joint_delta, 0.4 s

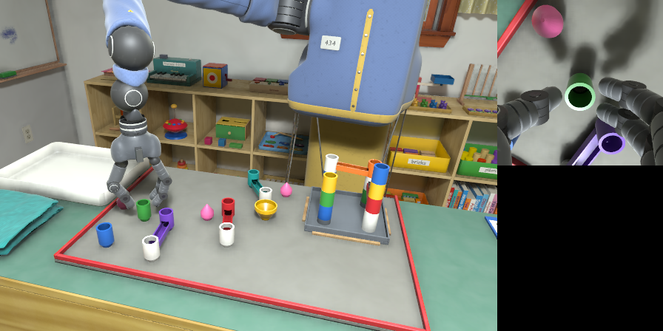R joints 109 43 -125 100 -67 9 5, 778 -329 72, 0 0 -100, -77 64 0, 38, tips 0 -31 177, 15 29 178, -15 30 178. Torso joints 632. Base. Camera 1354 229 548, -81 -38 -44, -44 90 3

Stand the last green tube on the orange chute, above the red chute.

R487500500497509489499484t500509500i500492500m500490500 B500500500
